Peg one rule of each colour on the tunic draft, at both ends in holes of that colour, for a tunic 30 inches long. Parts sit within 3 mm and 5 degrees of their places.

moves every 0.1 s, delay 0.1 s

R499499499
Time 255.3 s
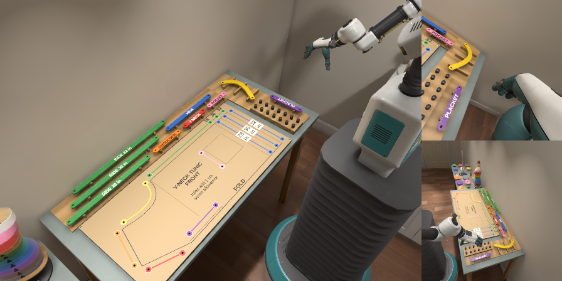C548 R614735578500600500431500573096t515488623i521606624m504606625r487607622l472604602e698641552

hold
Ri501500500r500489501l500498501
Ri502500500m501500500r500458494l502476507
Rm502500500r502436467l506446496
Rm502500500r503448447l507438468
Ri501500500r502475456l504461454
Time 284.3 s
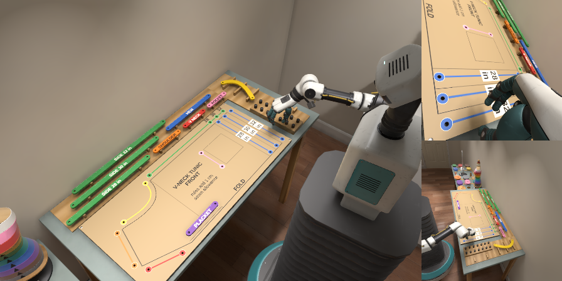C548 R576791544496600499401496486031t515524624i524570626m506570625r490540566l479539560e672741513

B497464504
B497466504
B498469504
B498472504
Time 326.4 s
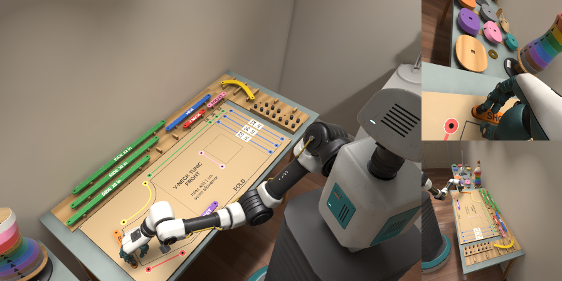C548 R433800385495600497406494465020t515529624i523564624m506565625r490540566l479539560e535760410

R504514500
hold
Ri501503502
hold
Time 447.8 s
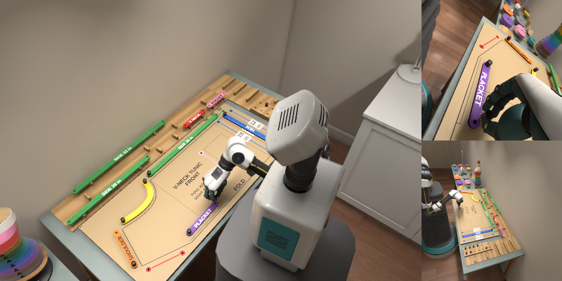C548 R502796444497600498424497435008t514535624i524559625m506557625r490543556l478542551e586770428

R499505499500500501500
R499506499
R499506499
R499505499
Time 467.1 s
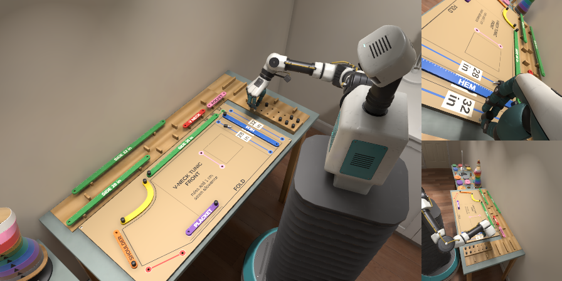C548 R550791568498600498421497439008t515534624i524557625m506558625r490543556l478542551e637734549

R469498500501520500500
R469499500501521500500
R469499500500521500500
R469499500500520500500
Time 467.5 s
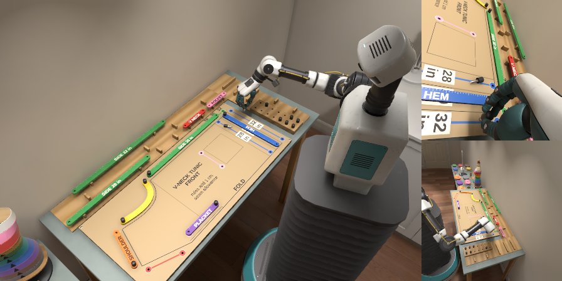C548 R537790569497600498407496463008t515535624i524557625m506558625r490543556l478542551e630744543

R469498500501520500500
R469498500501521500500
R469498500501521500500
R470499500501520500500
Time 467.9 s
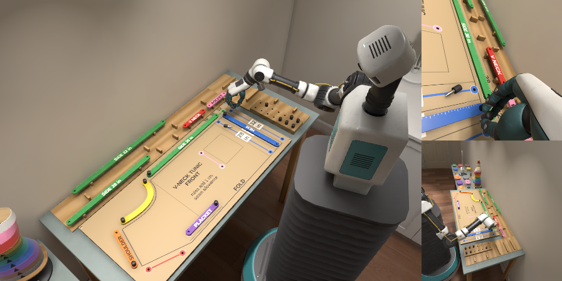C548 R525790569497600499400497491008t515535624i524557625m506558625r490543556l478542551e619753535

R469499500501520500500
R471499500501520500500
R472499500500520500500
R478503500501515500500
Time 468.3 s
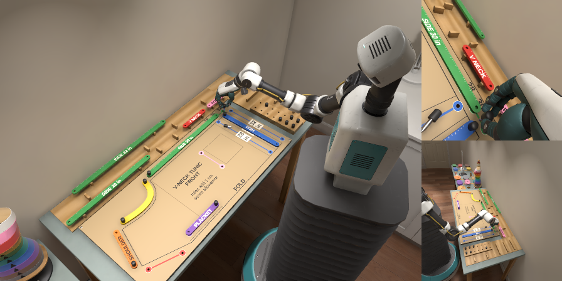C548 R512791569497600500402497519008t515535624i524557625m506558625r490543556l478542551e604758525

R485509500501509500500
R493510499
R498505499
hold
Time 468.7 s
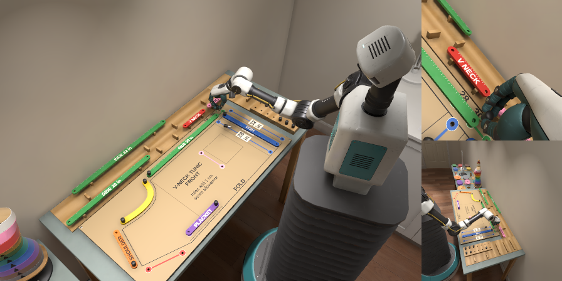C548 R505794570497600501406497533008t515535624i524557625m506558625r490543556l478542551e596759519

hold
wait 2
R500499499
R500501499
R500502498
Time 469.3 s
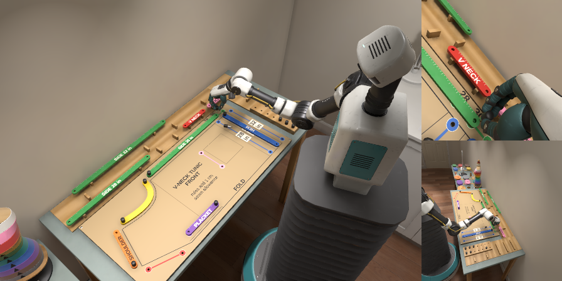C548 R505794570497600501406497533008t515535624i524557625m506558625r490543556l478542551e596759519

R500503498
R500503498
R500503498500501500500
R499503498
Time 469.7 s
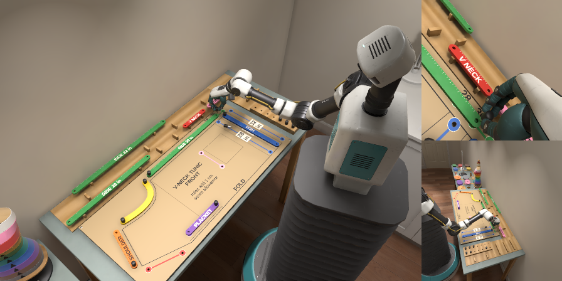C548 R505796570497600501406497533008t515535624i524557625m506558625r490543556l478542551e595759518

R500504498
R500503499
R500503499
R500503499
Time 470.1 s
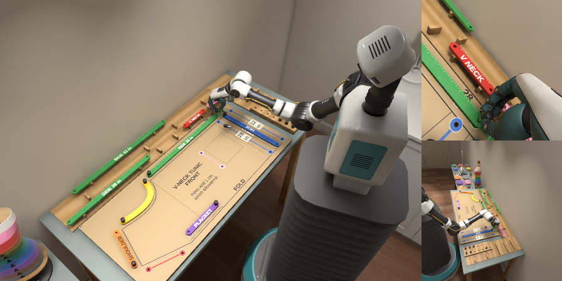C548 R505798569497600501406497534008t515535624i524557625m506558625r490543556l478542551e595760517

R502501498
R503500497
R502500497
R501502498
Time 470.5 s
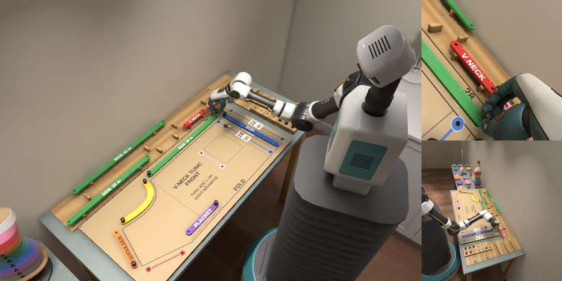C548 R505800569497600501406497534008t515535624i524557625m506558625r490543556l478542551e595760517

R500504499
R500498499
R501497498
hold
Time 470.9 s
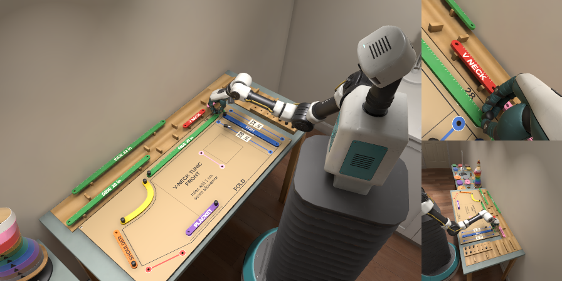C548 R505800569497600501406496534008t515534624i524557625m506558625r490543556l478542551e595760517

R501498499
hold
hold
R501500499
R501503500t501515495i498492497m500493497
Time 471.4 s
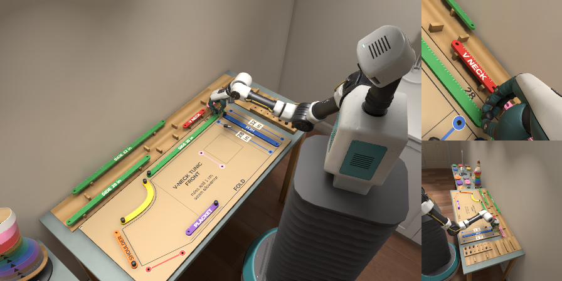C548 R505800569497600501406497534008t515534624i524557625m506558625r490543556l478542551e596760517

R501506500t501517494i498491497
R501508500m499492497
R501510499
R501510499
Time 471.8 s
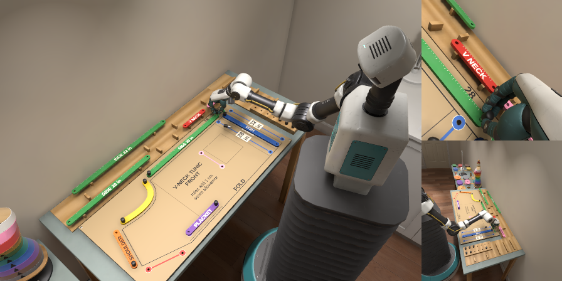C548 R505801569496600501406496534007t515535624i524557625m507558625r490543556l478542551e595760517

R501510499
R501509498
R501507498
hold
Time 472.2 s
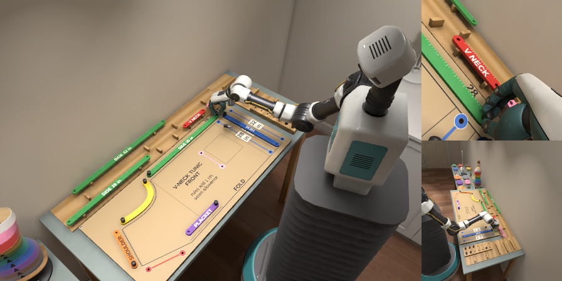C548 R505804569496600501406496534007t515535624i524557625m506557625r490543556l478542551e595760516

hold
hold
R501501499t501508497i499495498m500496498
R501497499t500499500i500499500m500499500
R501488499500500500500t500498500i500502500m500502500
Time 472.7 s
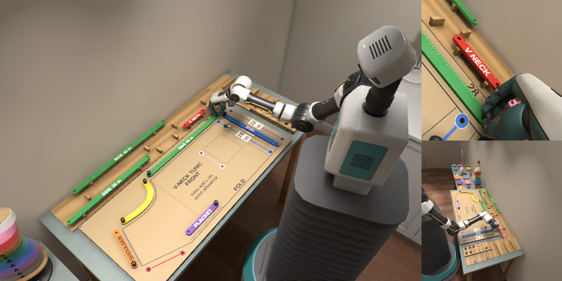C548 R505804569496600501406496534007t515535623i524557625m506557625r490543556l478542551e595760516

R502479498t500496500i500504500m500504500
R505480494t500496500i500505500m500505500
R509489489t500497500i500505500m500505500
R509497489i500504500r500498504l500500503
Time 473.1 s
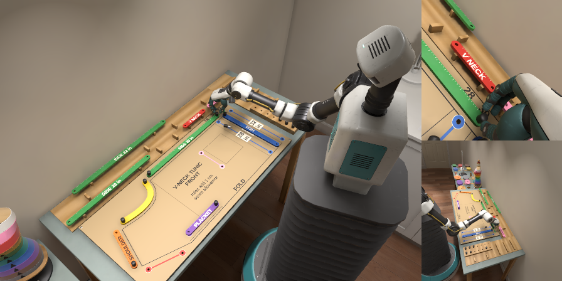C548 R506799568496600501406496534016t515530624i524561625m506562625r490543556l478542551e597761517

R507499492r500499504l501498505
R503499495r500498507l501497505
Rt500499501l501498504
Rr500499505l500500503
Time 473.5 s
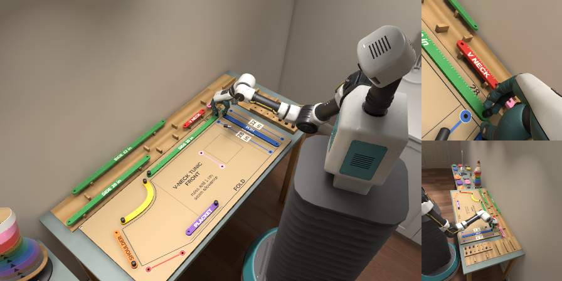C548 R509799566496600501406496534020t515529624i524564625m506564625r490541562l479539556e600762516

Rm501501500r500500502l500500502
Rr500500502l500500502
R500499499
R500501500
R500503500
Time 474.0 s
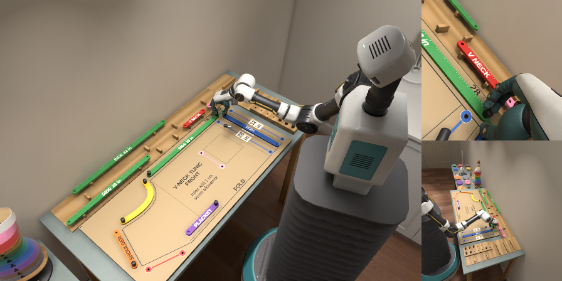C548 R508799566496600501406496534021t515529625i524564625m507565625r490540566l479539559e600762516

R501503499
R501503499
R502503499
R502505498
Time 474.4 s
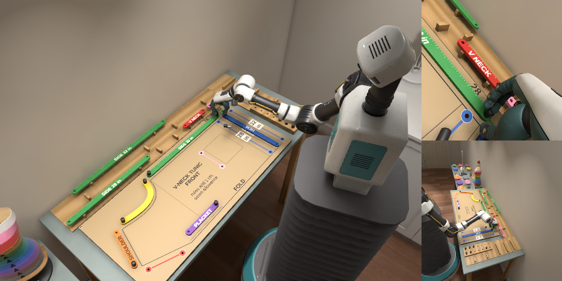C548 R508801566496600501406496534021t515529625i524564625m507565625r490540566l479539559e600762516

R502506498
R503507498
R503509498m499501502
R503509498
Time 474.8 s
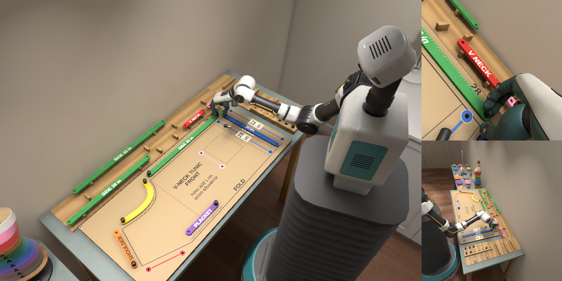C548 R508801566495600502406495534021t515529625i524564625m507564624r490540566l479539559e600763515

Rm500502503
R504509498
Rm500503504
Rm500503504
R504508498t500494500i500506500m500510504
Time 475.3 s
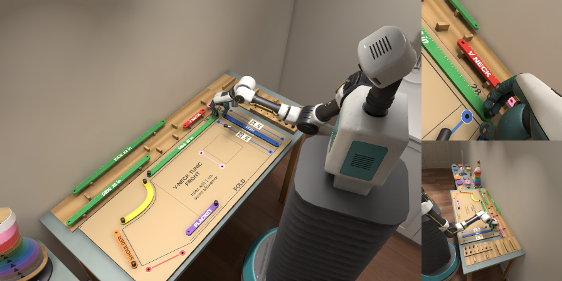C548 R508801566494600502406494533020t515529625i524564625m506564624r490540566l479539559e600763515

R504499498m500511504
R503490501m500512504
R500484513499504498500m500510503
R496482528500509499500m500503500
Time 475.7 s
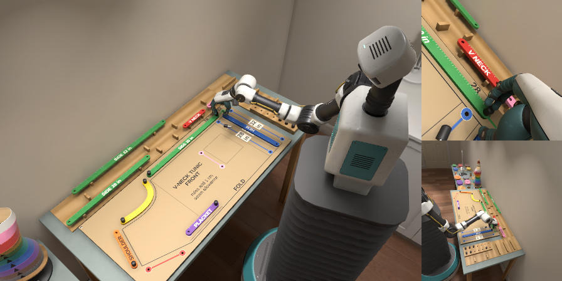C548 R509799567496600501406496534034t514523625i524570625m506574628r490540566l479539559e601763516

R495487541500514500500m500497498
R494493549500517500500m500495498
R494497550500517500500m500496498
R495498545500515500500
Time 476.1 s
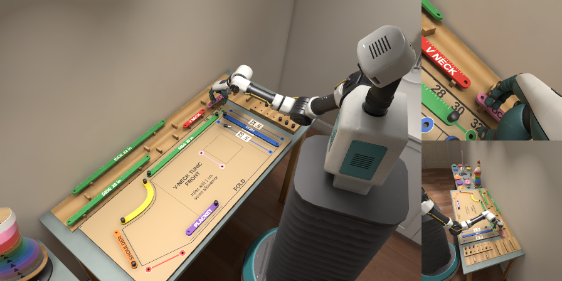C548 R507796583497600501414497551034t514522625i524570625m506572626r490540566l479539559e594757522

R497501533501512500500
R498503520501507500500
R499503508501503500500
hold
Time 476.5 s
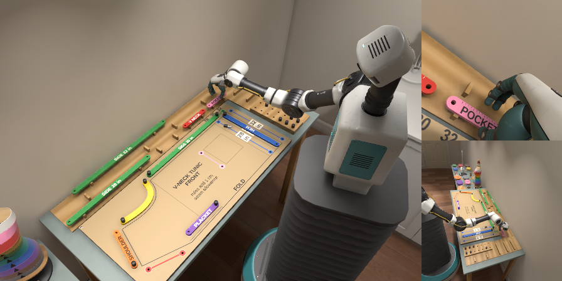C548 R505797596498600501422497563033t514522625i524570625m506571625r490540566l479539559e585749526

hold
R501499498
hold
hold
hold
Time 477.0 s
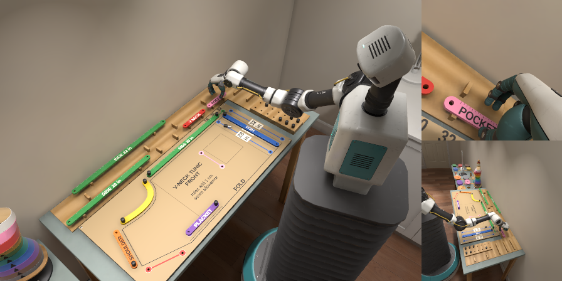C548 R505797596497600502422497563033t514522625i524570625m506571625r490540566l479539559e585749526

R502498498
hold
hold
hold
R500505499500501501500
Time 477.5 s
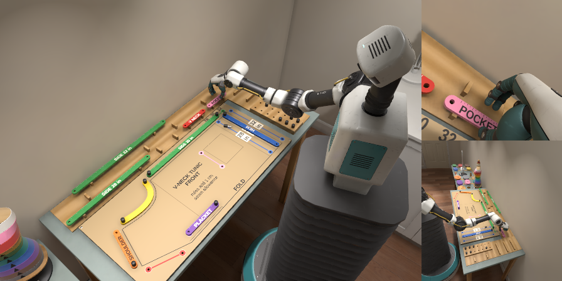C548 R505798596498600502422497563033t514522625i524570625m506571625r490540566l479539559e585749526

R499513499
R500517498
R500514499
R501508499
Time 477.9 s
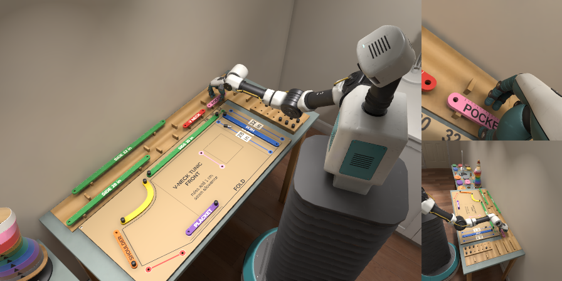C548 R505803596497600502423496564033t514522625i524570625m506571625r490540566l479539559e584749525

hold
hold
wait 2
Rt501506500i500495500m500495500
hold
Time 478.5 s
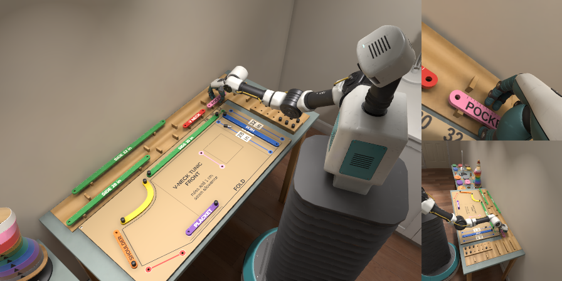C548 R505805596497600502423496564033t514523625i524570625m506571625r490540566l479539559e583749525

Ri500495500
Rt500505500i500494500m500495500
Rt500505500m500495500
Rt500500499i500499500
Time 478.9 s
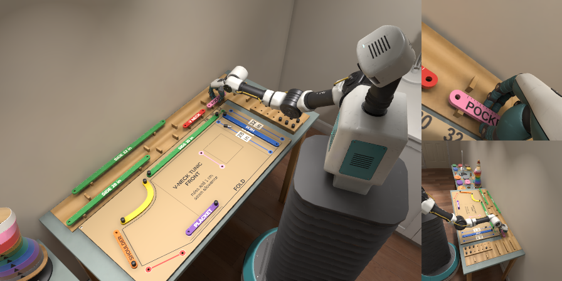C548 R505805596497600502423496564022t515528625i524564626m506565625r490540566l479539559e583749525

Rt500506498i499497499m500499499
Rt501512496i499495498m500497498r500500497l500500498
Rt502517495i499493497m500495497l501500497
Ri499493498r500500497
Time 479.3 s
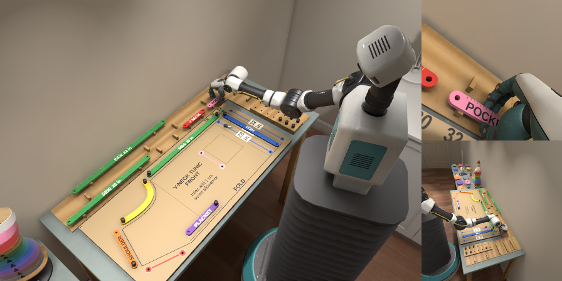C548 R505805596497600502423496564020t515529624i524563625m506564625r490540564l479539558e583749525

Rt502515496r500500497l501501498
Rr500500497l500500498
Rl500500498
Rt501514497i498492498r500500497l500500498
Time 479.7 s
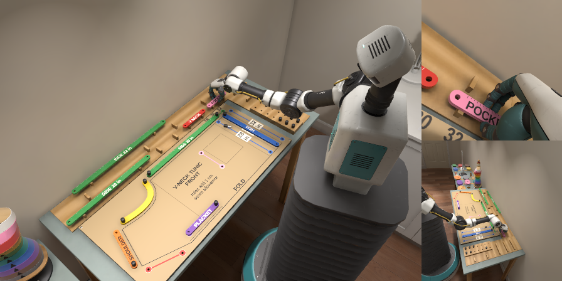C548 R505805596497600502423496564019t515530624i524564626m506564625r490540561l479540555e583749525

R501492498
R501482498m500494498r500501497l500501498
R500473494501498500500
R500471486500495500500
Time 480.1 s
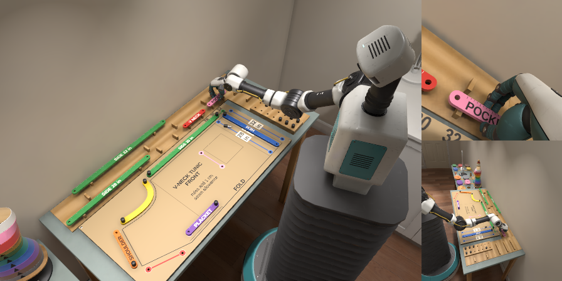C548 R505801596497600502423496563019t515530625i523564626m506564625r490541558l479540553e584749525

R499477475500490500500t502514496r499501499l500501498
R498488465500485500500
R497496459500482500500
R497498458500480500500r500501499
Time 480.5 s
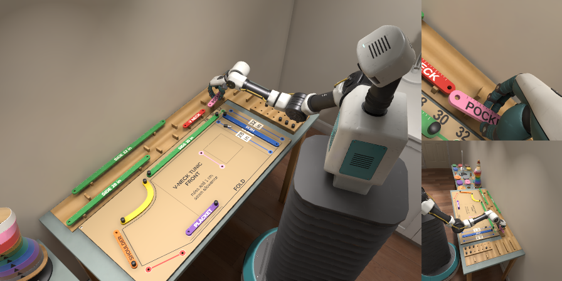C548 R504794585496600502414496551019t515530625i523564626m507564625r490542557l478541551e589753524

R497498458500479500500
R497498458500479500500
R497498458499480500500
R497498458499480500500
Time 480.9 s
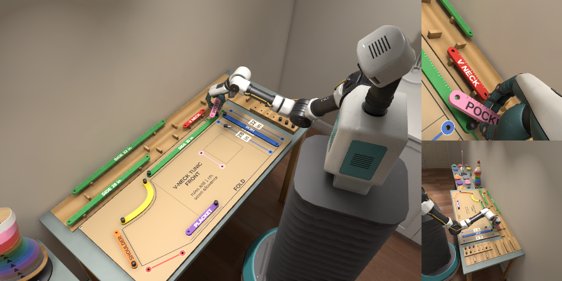C548 R503794569496600502403496525019t515530625i523564626m507564625r490542556l478542551e594758520

R497499458500480500500
R497498458500480500500
R497498458500480500500
R497498457499480500500
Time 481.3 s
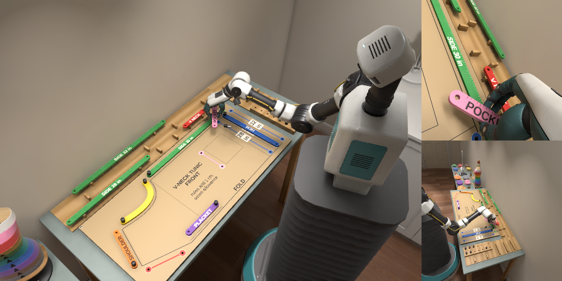C548 R502794553496600500400496497019t515530625i523564626m507564625r490542556l478542551e595761515

R497498458499480500500
R497498458500480500500
R497498458500480500500
R497498458500480500500
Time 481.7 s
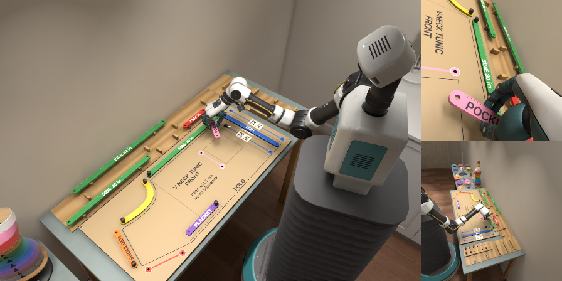C548 R501794536496600499405496470019t515530625i523564626m507564625r490542556l478542551e593763509

R496498458500479500500
R496498458500480500500
R497498458500480500500
R497499458500480499500
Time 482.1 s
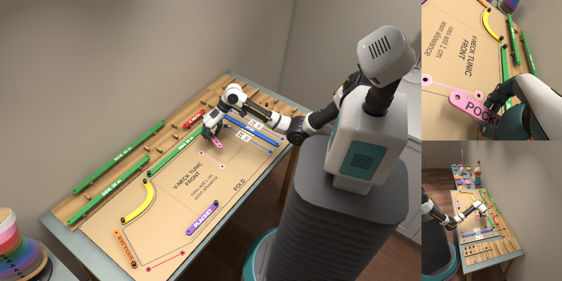C548 R499794520496600498417496445019t515530625i523564626m507564625r490542556l478542551e588764501

R497501460500481499500
R497504463500482500500
R498509471500486500500
R499514482
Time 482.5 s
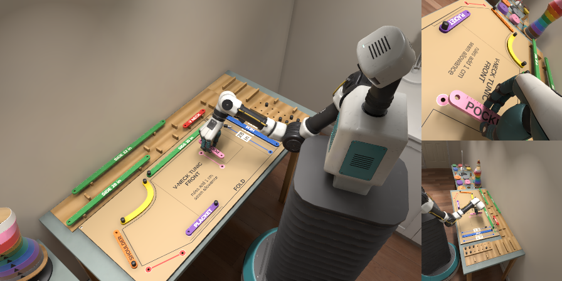C548 R498796504497600498434496425019t515530625i523564626m507564625r490542556l478542551e582763492

R501513492
R501507497
hold
hold
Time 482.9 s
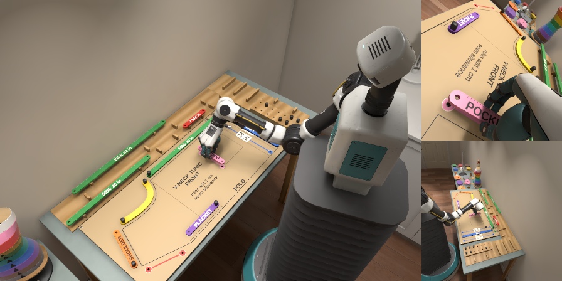C548 R498800502498600498436497423019t515530625i523564626m507564625r490542556l478542551e582763488

hold
R502506499499501500500
R503513499
R503517499
R501512499
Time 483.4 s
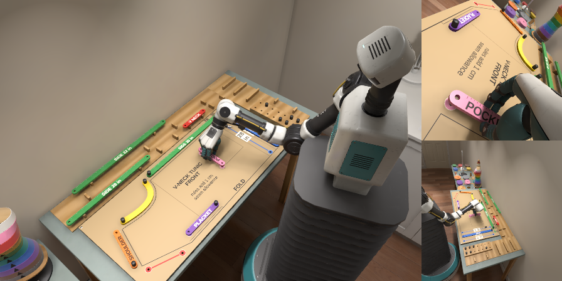C548 R498804501498600497436496424019t515530625i523564626m507564625r490542556l478542551e582763489

R501507499
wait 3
Rt501507498i500496499m499497499
Rt501500500i500499500m500499500
Rt500498500i500502500m500502500
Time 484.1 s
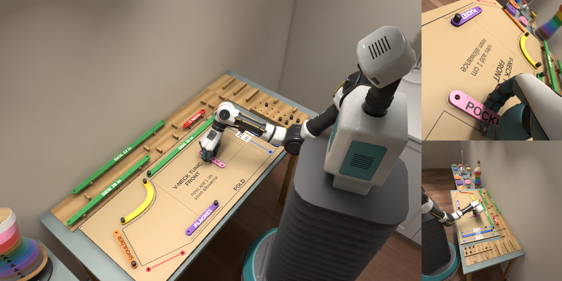C548 R498807501497600497436496424020t515530625i523564626m506564625r490542556l478542551e583764489

Rt500496500i500505500m501505500
Rt500495500i500507500m500507500r500499502l500499501
Ri500505500m500504500r500497503l501498505
Rt500498500i500502500m500501500r500498506l500499504
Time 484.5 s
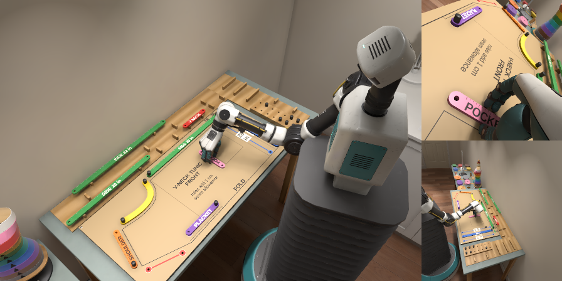C548 R498807501498600497436496424028t515525625i524568626m507569625r490542556l478541551e583764489

Rm500499500l501498504
R501492499r500500503l500499505
R501482499i500499499r500500502
R506474503r500500502
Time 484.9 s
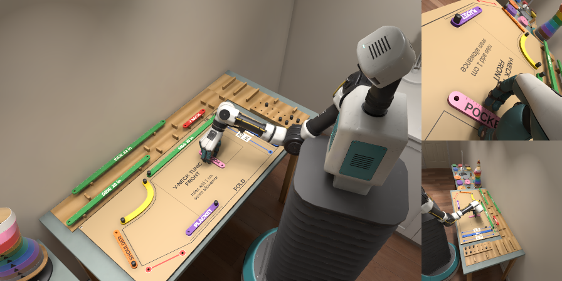C548 R498806501498600497436496424032t515523625i524571626m507570625r490540562l479539556e583764489

R515472509500497500500r500500502
R528478518500494500500r500500502
R539487527500491500500r500500502
R547496532500489500500
